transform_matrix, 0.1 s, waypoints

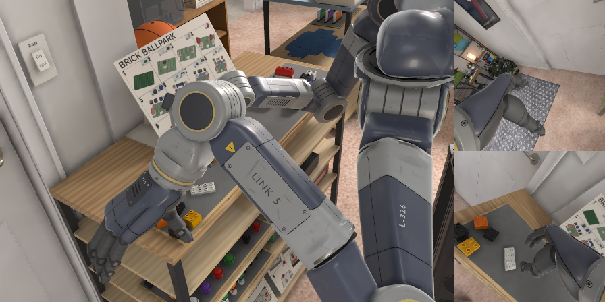R 500 -20 98, 0 -1 -100, 99 -11 0, 39, tips 15 20 125, 24 74 125, 6 73 125, -10 40 66, -21 39 59. L 402 411 296, 0 0 -100, -82 -57 0, 96, tips 15 12 123, 21 -106 124, 4 -106 125, -13 -107 122, -28 -104 102. Base. Camera 144 747 755, 27 -75 -60, -96 -28 -9
right matrix: 0.114 0.994 -0.002 0.500 0.993 -0.114 -0.009 -0.020 -0.009 -0.001 -1.000 0.098; gripper: 0.039; thumb: 0.015 0.020 0.125; index: 0.024 0.074 0.125; middle: 0.006 0.073 0.125; ring: -0.010 0.040 0.066; little: -0.021 0.039 0.059
left matrix: 0.565 -0.825 0.003 0.402 -0.825 -0.565 0.000 0.411 0.002 -0.002 -1.000 0.296; gripper: 0.096; thumb: 0.015 0.012 0.123; index: 0.021 -0.106 0.124; middle: 0.004 -0.106 0.125; ring: -0.013 -0.107 0.122; little: -0.028 -0.104 0.102
base: 0.000 0.000 0.000

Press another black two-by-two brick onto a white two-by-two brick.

right matrix: 0.145 0.989 -0.004 0.510 0.989 -0.145 -0.002 0.006 -0.002 -0.004 -1.000 0.094; index: 0.024 0.073 0.125; middle: 0.006 0.074 0.125; ring: -0.010 0.041 0.066; little: -0.021 0.040 0.058
left matrix: 0.565 -0.825 0.003 0.402 -0.825 -0.565 -0.001 0.410 0.002 -0.002 -1.000 0.296
